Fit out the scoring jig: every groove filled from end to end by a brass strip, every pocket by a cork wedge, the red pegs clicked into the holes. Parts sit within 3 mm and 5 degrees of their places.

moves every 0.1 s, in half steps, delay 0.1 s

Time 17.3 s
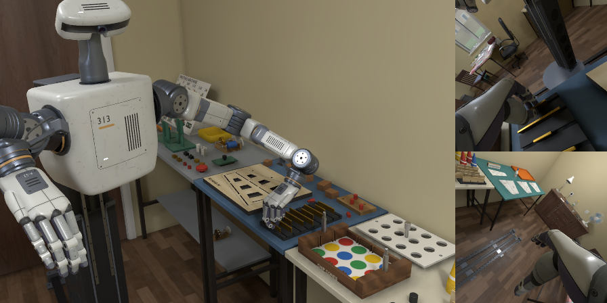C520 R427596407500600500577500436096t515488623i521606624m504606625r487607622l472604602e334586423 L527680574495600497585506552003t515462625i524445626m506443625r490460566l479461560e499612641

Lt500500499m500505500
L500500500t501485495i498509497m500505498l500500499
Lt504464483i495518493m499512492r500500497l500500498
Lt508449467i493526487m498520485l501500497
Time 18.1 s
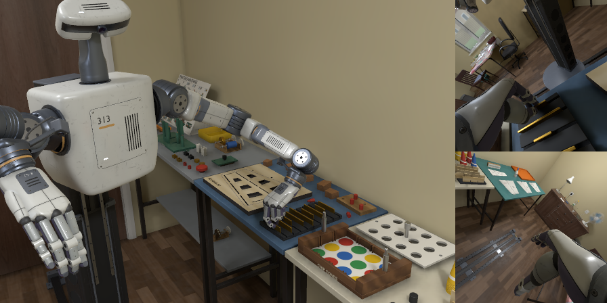C520 R427596407500600500577500436096t515488623i521606624m504606625r487607622l472604602e334586423 L527680574495600497585506552000t515459624i525447626m506447625r490460562l479460556e499612641

L499458502500498500500r500500497l500500498
L497456514500488500500e490466526
L494466531498474499500r500499497l500499498e461482538
L492476544497466501500e432510540
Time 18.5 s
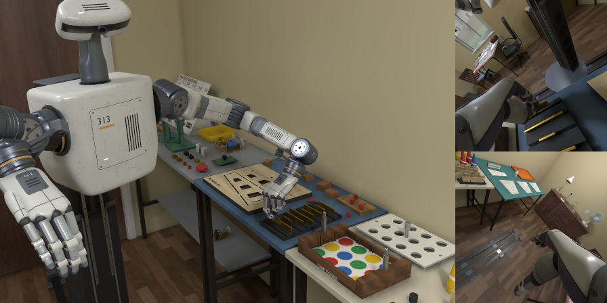C520 R427596407500600500577500436096t515488623i521606624m504606625r487607622l472604602e334586423 L527672576495600496582506557000t515459624i525447626m506447625r490460559l479460553e499607644

L492482552496460500500e412532536
L490486563496448500500r499499499l500499499e388542534
L488488576496438498500
L487490582496434498500
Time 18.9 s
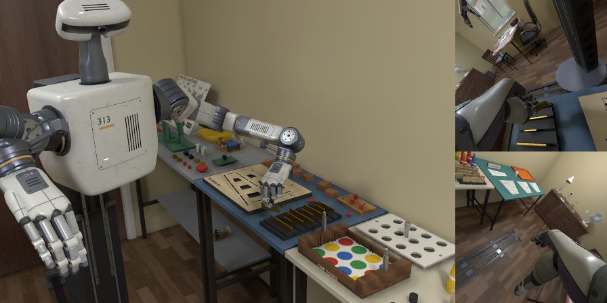C520 R427596407500600500577500436096t515488623i521606624m504606625r487607622l472604602e334586423 L525668588497600491558508581000t515459624i525447626m506447625r490459557l478459552e480612653

L488492580496436498500r500498499l500500499e375532506
L488498580497436496500e377544487
L486502579497436496500e383540476
L487504577497436496500e395544463
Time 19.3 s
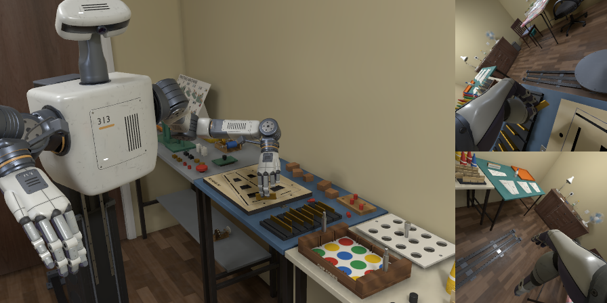C520 R427596408500600500577500436096t515488623i521606624m504606625r487607622l472604602e334586423 L522667606504599489514510598000t515459624i525447626m506447625r490457556l478459551e453620655

L488510576497436496500e406544455
L488518571499440497500e418532459
L489524558500452496500
L495532534501472498500
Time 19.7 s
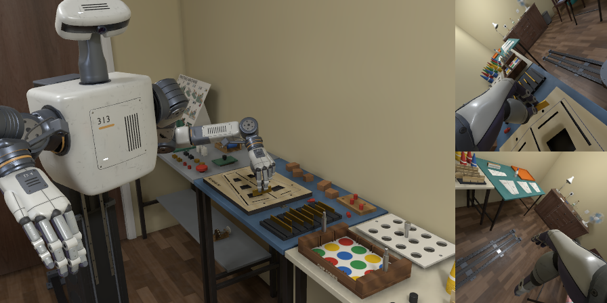C520 R427596407500600500577500436096t515488623i521606624m504606625r487607622l472604602e334586423 L520669620511599490474512596000t515459624i525447626m506447625r490457556l478459551e432628647

L499532511501490498500
L502520501
L500506500500500500500
hold
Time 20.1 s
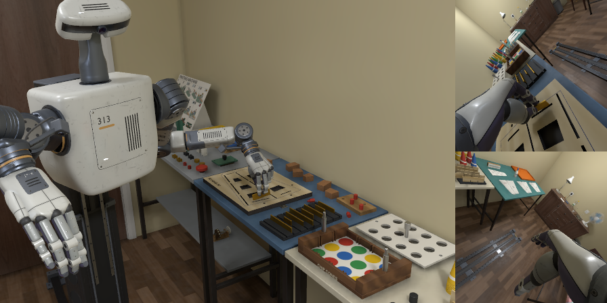C520 R427596407500600500577500436096t515488623i521606624m504606625r487607622l472604602e334586423 L520675624513599492462513592000t515459624i525447626m506447625r490457556l478459551e427631643

hold
L500504500498498504500
L502510501495496509500
L500512500
L500510500
